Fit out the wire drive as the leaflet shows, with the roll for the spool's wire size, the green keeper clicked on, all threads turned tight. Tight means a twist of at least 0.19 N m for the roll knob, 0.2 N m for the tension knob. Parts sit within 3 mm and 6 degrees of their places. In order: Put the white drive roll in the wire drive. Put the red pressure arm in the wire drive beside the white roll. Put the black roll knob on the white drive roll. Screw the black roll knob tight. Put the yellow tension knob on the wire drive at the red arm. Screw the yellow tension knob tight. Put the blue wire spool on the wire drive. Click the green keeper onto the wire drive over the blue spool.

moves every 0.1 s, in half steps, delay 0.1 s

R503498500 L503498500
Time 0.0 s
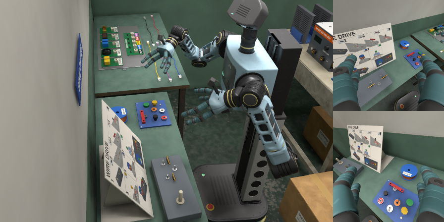C539 R491697582445545430429519568111t519434631i519566631m481566631r481434631e555729659 L529673472423551538539490592112t519566631i519434631m481434631r481566631e607711440

R503496500 L503494500
R501486502e500486500 L503484500e500486500
R503470503e503472500 L503470503e501472502
R503454503e501454502 L503454503e501456502
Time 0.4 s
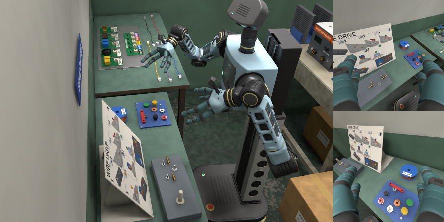C539 R491696582445545430429519568111t519434631i519566631m481566631r481434631e554729659 L529671472423551538539490592112t519566631i519434631m481434631r481566631e607710440

R504438502e494444499 L503440503e497442497
R503432500e490438500 L503432500e495434494
R501434502e493440501 L503434500e496436495
R501440502e497442500 L501440502e499440498
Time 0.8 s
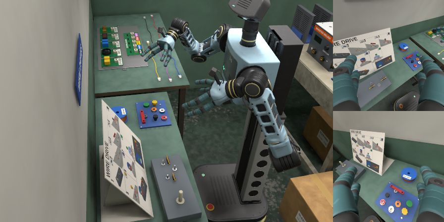C539 R491687582445545430429519568111t519434631i519566631m481566631r481434631e554721659 L529662472423551538539490592112t519566631i519434631m481434631r481566631e607702440

R501442502e500444500 L503442503e500444500
R503444500e503444500 L503444503e501444502
R503442500e500442500 L504440502e500444500
R503440500e500442500 L503440500e500442500
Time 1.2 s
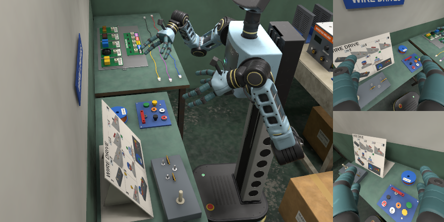C539 R491678582445545430429519568111t519434631i519566631m481566631r481434631e553711659 L529653472423551538539490592112t519566631i519434631m481434631r481566631e607692439

R501442502e500442500 L503442500e500442500
R501444502e502444499 L501444502e500444500
R503444503e503446500 L503444503e501446502
R504450502e507448499 L503450503e504450505
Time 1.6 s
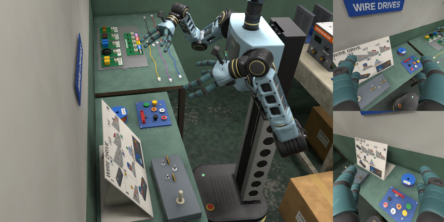C539 R491668582445545430429519568111t519434631i519566631m481566631r481434631e553702659 L529644472423551538539490592112t519566631i519434631m481434631r481566631e607683439

R504462502e511456501 L504462502e505462506
Re510474500 Le505478506
R501490502 L503490500
hold
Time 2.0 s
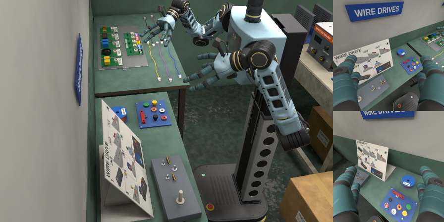C539 R491663582445545430429519568111t519434631i519566631m481566631r481434631e555695660 L529638472423551538539490592112t519566631i519434631m481434631r481566631e607677440

L501496502
hold
hold
R504498502
B500503500
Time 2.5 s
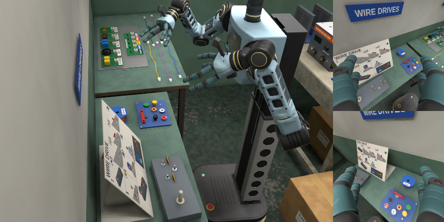C539 R491663582445545430429519568111t519434631i519566631m481566631r481434631e555695659 L529638472423551538539490592112t519566631i519434631m481434631r481566631e607676440

B500510502
B500520504
B501529505
B501538506
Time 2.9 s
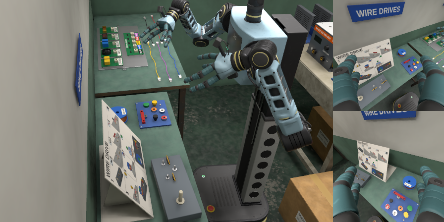C539 R491663579445545429429520567111t519434631i519566631m481566631r481434631e555695655 L530637469423552537538491592112t519566631i519434631m481434631r481566631e608676436

B501546508
B501552509
B501556510
B500558511
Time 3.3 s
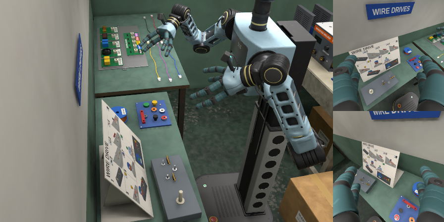C539 R492663555447545428427519566111t519434631i519566631m481566631r481434631e553695634 L533638447422551536536490593112t519566631i519434631m481434631r481566631e612676417

B500560511
B501560510
B501558510
B501554510
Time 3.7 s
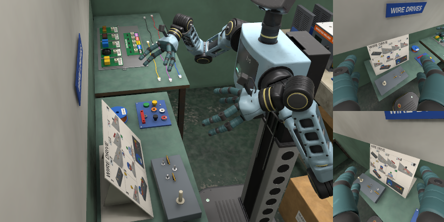C539 R494663525449545427425519563111t519434631i519566631m481566631r481434631e553695607 L539638418421551533533490594112t519566631i519434631m481434631r481566631e619676391

B501548509
B501542507
B501534506
B500525504
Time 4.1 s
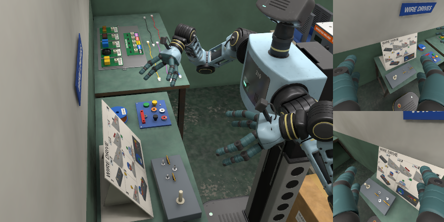C539 R497663500451545425424519562111t519434631i519566631m481566631r481434631e553695584 L544638394420551531530490595112t519566631i519434631m481434631r481566631e625676370

B500516503
hold
hold
hold
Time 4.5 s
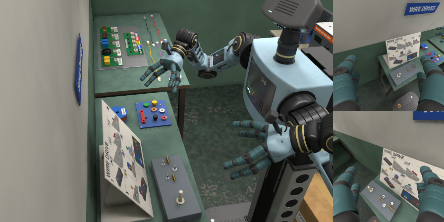C539 R498662491452545425423519561111t519434631i519566631m481566631r481434631e554695576 L546638386420551531530490595112t519566631i519434631m481434631r481566631e627676362

hold
hold
hold
hold
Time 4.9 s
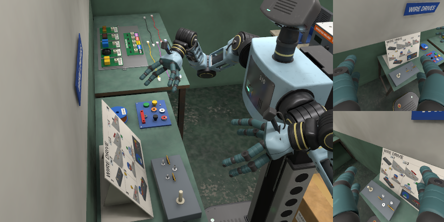C539 R497663493452545425423519561111t519434631i519566631m481566631r481434631e553694576 L546638387420551530530490595112t519566631i519434631m481434631r481566631e627676363

hold
hold
hold
R506496498496500498500
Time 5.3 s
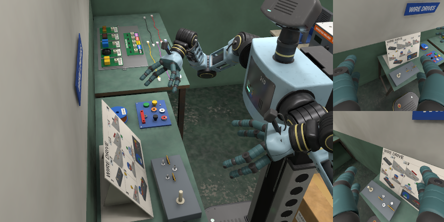C539 R498663492452545425423519561111t519434631i519566631m481566631r481434631e553695576 L546638386420551530530490595112t519566631i519434631m481434631r481566631e627676363

R510490487485498491500e502502499
R517480473468496479500e504504499
R525464462448494465500e507506499
R534446452426492447500e513510497
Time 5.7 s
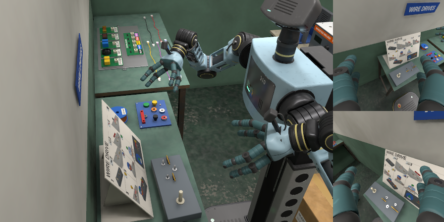C539 R498662491454543423423524559111t519434631i519566631m481566631r481434631e554695575 L546638387420551530530490595112t519566631i519434631m481434631r481566631e627676363

R539424453407490426500e517512496
R537402460388486405500e522516495
R528380480372482382500e525518496
R508366509357476361500e528522493
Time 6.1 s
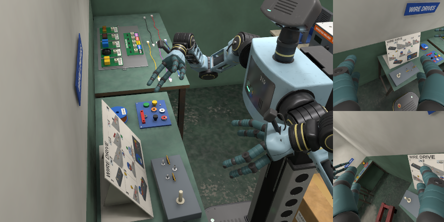C539 R504650482469516406440574532111t519434631i519566631m481566631r481434631e556696575 L546638387420551530530490595112t519566631i519434631m481434631r481566631e627676363

R475362548345468340500e531522491
R432376591331460322500e535524490
R385412631320452311500e537524488
R343474665306450304500e538526487
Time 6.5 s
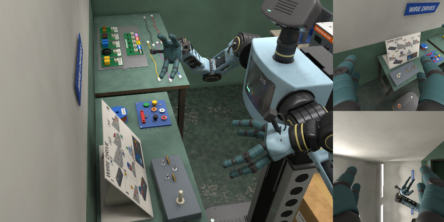C539 R503628486473461412518588455111t519434631i519566631m481566631r481434631e560699575 L546638387420551530530490595112t519566631i519434631m481434631r481566631e627676363

R315554685295450303500e541526485
R308646686286458305500e543526483
R329732671279474311500e543524483
R374802643279496318500e543520486
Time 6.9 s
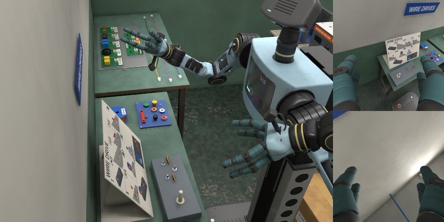C539 R475629514429442460568458440111t519434631i519566631m481566631r481434631e566702573 L546638387420551530530490595112t519566631i519434631m481434631r481566631e627676363

R434840620287522328500e541520485
R499832617299552346500e541520480
R555796625318582367500e541524472
R598752632342604386500e541526465
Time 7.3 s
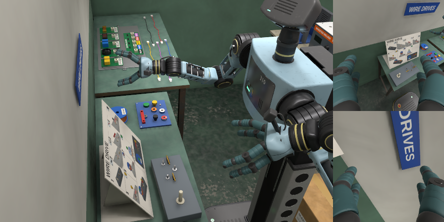C539 R457679537400510498490408539111t519434631i519566631m481566631r481434631e573706571 L546638387420551530530490595112t519566631i519434631m481434631r481566631e627676363

R625706636365618406500e541526459
R638658640389626425500e538524454
R642616638414626441500e535522454
R633586621437614453500e529518456
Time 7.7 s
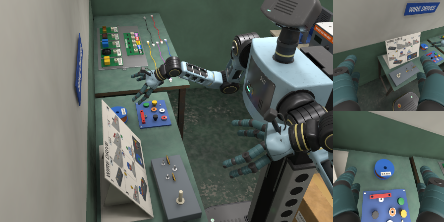C539 R474716559429569517498474597111t519434631i519566631m481566631r481434631e581710565 L546638387420551530530490595112t519566631i519434631m481434631r481566631e627676363

R618564595456594464500e522514464
R594546568470572473500e517508473
R564528544482548481500e510506484
R534514524
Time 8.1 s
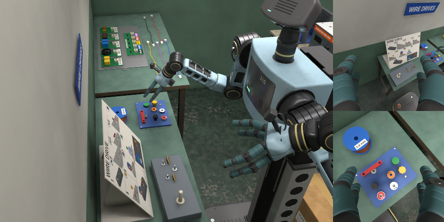C539 R494728575458588524547499588111t519434631i519566631m481566631r481434631e586712559 L546638387420551530530490595112t519566631i519434631m481434631r481566631e627676363

hold
R507502505
hold
hold
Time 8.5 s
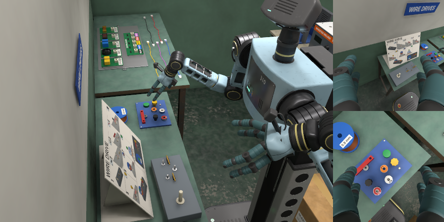C539 R498730578465590524557500582111t519434631i519566631m481566631r481434631e586712558 L546638387420551530530490595112t519566631i519434631m481434631r481566631e627676363

hold
hold
hold
R503498503
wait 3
R502512499t500507500i500493500m500493500r500507500
R502526499t500512500i500488500m500488500r500512500
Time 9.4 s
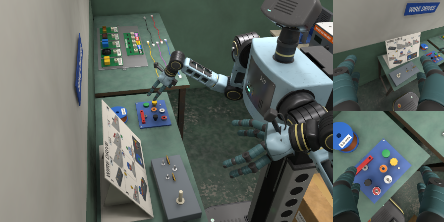C539 R498730579465590525557499582111t519434631i519566631m481566631r481434631e586712558 L546638387420551530530490595112t519566631i519434631m481434631r481566631e627676363

R502544499498500501500t500512500i500489500m500488500r500512500
R502558499t500511500i500489500m500489500r500511500
R502568499t500511500i500489500m500489500r500511500
R500570500t500511500i500489500m500489500r500511500
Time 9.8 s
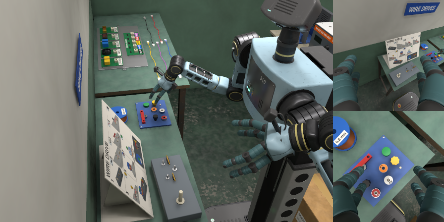C539 R498737578465591524557500582087t519449631i519552632m481552631r481448631e588713557 L546638387420551530530490595112t519566631i519434631m481434631r481566631e627676363

R503562500t500511500i500489500m500489500r500511500e518500493
R503550500t500511500i500489500m500489500r500511500
R503530500t500511500i500489500m500489500r500511500
R501516502t500510500i500489500m500489500r500511500
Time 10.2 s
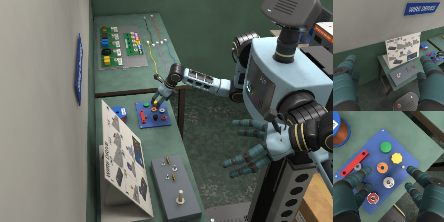C539 R498747578465591524557500582060t519463631i519539632m481539632r481461632e591713555 L546638387420551530530490595112t519566631i519434631m481434631r481566631e627676363

R501506502t500505500i500495500m500495500r500505500
Rt500503500i500495500m500495500r500505500
Rt500505499i500493499m500493499r500507499
Rt500516496i500477494m500477494r500523494
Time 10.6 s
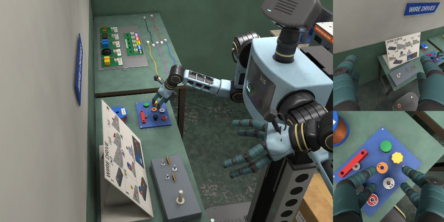C539 R498748578465590524557500582045t519470631i519532632m481531632r481469632e592713555 L546638387420551530530490595112t519566631i519434631m481434631r481566631e627676363

R501502502t500505499i500492498m500492498r500508498
R501510502t500496501i500504501m500504501r500496501
R501522502t500491502i500510502
R501536502
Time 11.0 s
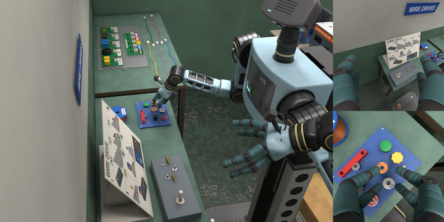C539 R498749578465590524557500582032t519475631i519523630m481523630r481477630e592713555 L546638387420551530530490595112t519566631i519434631m481434631r481566631e627676363

R500542500
R500542500r500499500
R500534500
R501522502
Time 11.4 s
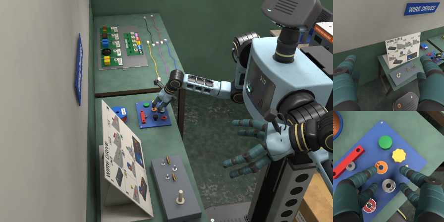C539 R498755578465591524557500582040t519472631i519528631m481528631r481472631e592713554 L546638387420551530530490595112t519566631i519434631m481434631r481566631e627676363

hold
hold
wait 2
Rt500505500i500496501m500494500r500505500
hold
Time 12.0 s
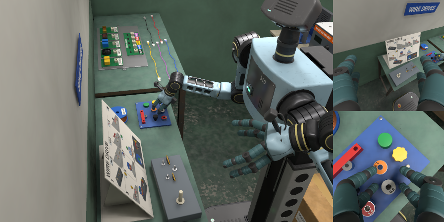C539 R498757578465590524557500582040t519472631i519528631m481528631r481472631e593713553 L546638387420551530530490595112t519566631i519434631m481434631r481566631e627676363

Rt500505500i500495500m500494500r500505500
Rt500505500i500494500m500494500r500505500
Rt500504499i500493498m500493498r500507498
Rt500519493i500471488m500472488r500528488
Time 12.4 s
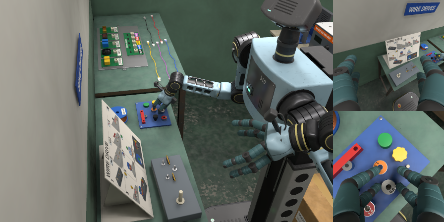C539 R498757578465590524557500582027t519479631i519522631m481521631r481478631e593713553 L546638387420551530530490595112t519566631i519434631m481434631r481566631e627676363

Rt500530483i500456471m500456470r500545471
Rt500529483i500460470m500454466r500546467
Rt500488505i500517507m500500501r500501501
Rt500487506i500518508
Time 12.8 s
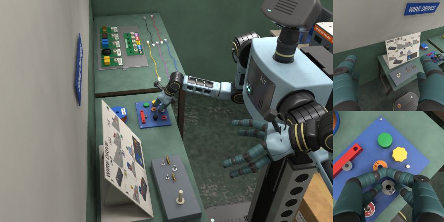C539 R498757578465590524557500582000t519493625i519502623m481519630r481481630e593713553 L546638387420551530530490595112t519566631i519434631m481434631r481566631e627676363

R501492502i500518507
R501478502
R501458494500496500500i500504501r500503500
R503438482499492498500m500497499r500504499e498498514
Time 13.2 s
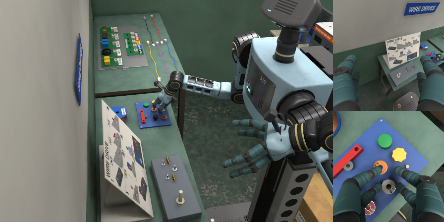C539 R498755578465590524557500582023t519480631i519519631m481522632r481479632e592713553 L546638387420551530530490595112t519566631i519434631m481434631r481566631e627676363

R506428454499486498500m500496499e500498510
R510432420499480496500r500504499e503500500
R512444390499474496500t500501500i500499500m500495498r500504499e503502487
R514458371499470496500r500505499e505504481
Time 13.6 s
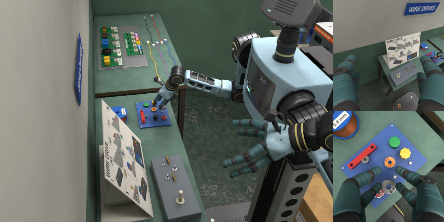C539 R499745570464591521550500586024t519480631i519520631m481521632r481479632e593713555 L546638387420551530530490595112t519566631i519434631m481434631r481566631e627676363

R516470361497468497500m500495498r500505498e505504478
R517480355497466497500m500494498e502506478
R519486354497462497500r500506498e498506476
R517490353496460498500e496506475
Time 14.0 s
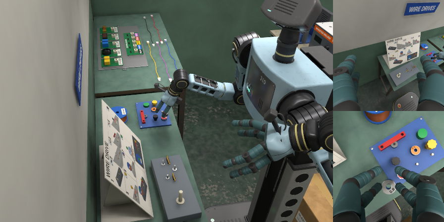C539 R501740548463592515534499594022t519481631i519519631m481521631r481479632e593714552 L546638387420551530530490595112t519566631i519434631m481434631r481566631e627676363

R517492353496460498500m500494498e491504473
R517494353496460498500m500493498e487504472
R519496354497460500500r500507498e486504470
R519496354498460501500e482506468
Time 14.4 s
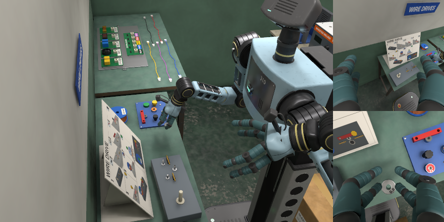C539 R504739524462592506513499599022t519481631i519519631m481521631r481479631e592714548 L546638386420551530530490595112t519566631i519434631m481434631r481566631e627676363

R520498353497460503500m500492498e481506464
R520498353497462503500r500508498e477506459
R520500353498464504500e476504455
R520500353498466504500m500492498e474502449
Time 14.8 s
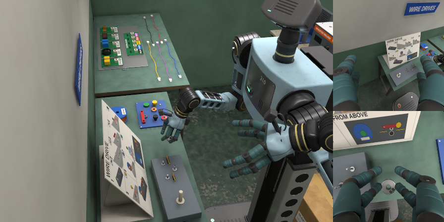C539 R507739501460592497493500600022t519481631i519519631m481520631r481479631e589715542 L546638386420551530530490595112t519566631i519434631m481434631r481566631e627676363

R518502360498468504500r500509497e476500448
R517504371498472504500m500491498e477498449
R514506393498478504500e483498457
R512510419497484503500r500509497e489498468
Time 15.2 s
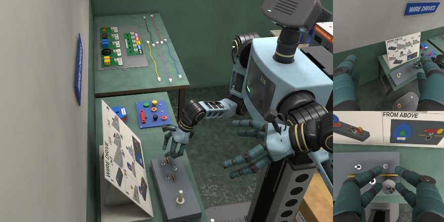C539 R510740479460591491476499597022t519481631i519519631m481521631r481480631e585716534 L546638386420551530530490595112t519566631i519434631m481434631r481566631e627676363

R509510447497490503500
R507508471m500490497r500510497
hold
Rm500489497
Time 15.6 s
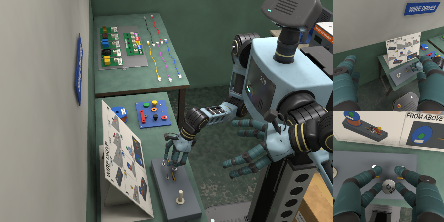C539 R511741470459590488471500596022t519481631i519519631m481521632r481480631e584715529 L546638386420551530530490595112t519566631i519434631m481434631r481566631e627676363

hold
hold
R501502502m500489497
R501508502r500511497
R501516502m500488496
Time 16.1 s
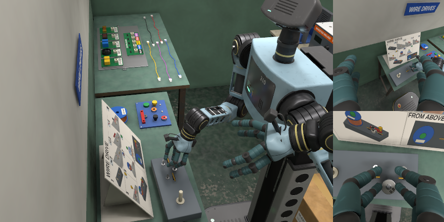C539 R511741470459590487471500596022t519481631i519519631m481520632r481480631e584715529 L546638386420551530530490595112t519566631i519434631m481434631r481566631e627676363

R501524504
R501528504
R503530503m500488496
R501526502r500512496
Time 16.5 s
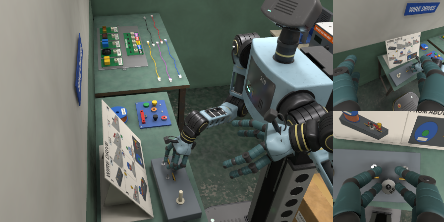C539 R511745470459590487471500596022t519481631i519519631m481520631r481480631e585715530 L546638386420551530530490595112t519566631i519434631m481434631r481566631e627676363

R501520502m500488496
R501512502
Rm500487496r500513496
hold
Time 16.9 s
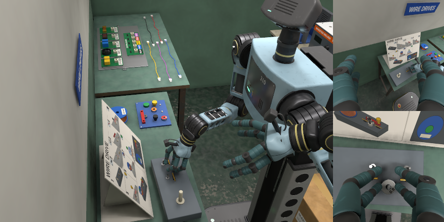C539 R511749470459590487471500596022t519481631i519519631m481520631r481480631e585715531 L546638386420551530530490595112t519566631i519434631m481434631r481566631e627676363

hold
Rt500491500i500509500m500497497r500503497
Rm500498497r500502497
Rm500499497r500501498
Rm500500498r500500499
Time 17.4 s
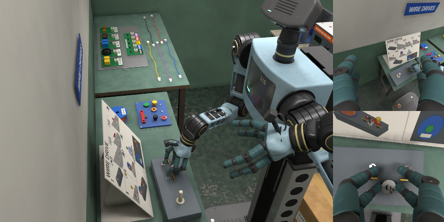C539 R511749470459590487471500596036t519473631i519526631m481521630r481479630e585715531 L546638386420551530530490595112t519566631i519434631m481434631r481566631e627676363

Rm500501499r500499499
Rm500502500r500498500
Rm500503501r500497500
Rm500505502r500495502
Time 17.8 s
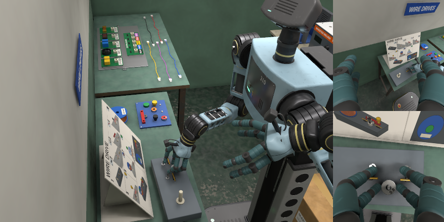C539 R511749470459590487471500596039t519472631i519528631m481523629r481477629e585715531 L546638386420551530530490595112t519566631i519434631m481434631r481566631e627676363

hold
Rm500504501r500496501
R501494502
R501482502
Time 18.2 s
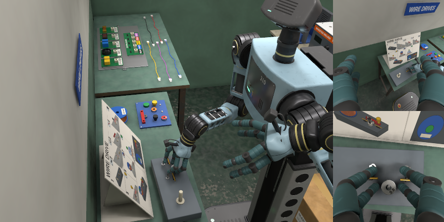C539 R511749470459590487471500596039t519472631i519528631m481527631r481473631e585715531 L546638386420551530530490595112t519566631i519434631m481434631r481566631e627676363

R501470502
R501460502
R501462502
R503474503
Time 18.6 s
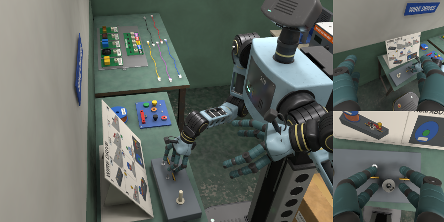C539 R511744470459590487471500596039t519472631i519528631m481528631r481472631e585715530 L546638386420551530530490595112t519566631i519434631m481434631r481566631e627676363

hold
hold
hold
hold
R497488513t500488500i500512500m500512500r500488500e491500508
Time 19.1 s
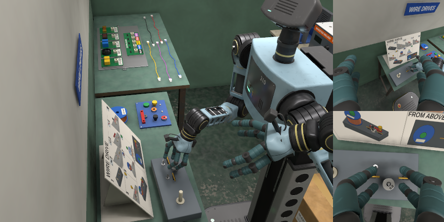C539 R511742470459590487471500596039t519472631i519528631m481528631r481472631e585715529 L546638386420551530530490595112t519566631i519434631m481434631r481566631e627676363

R490478526t500476500i500524500m500524500r500476500
R480474552t500467500i500534500m500534500r500466500
R470476578500502500500
R462480603500504500500t500486499
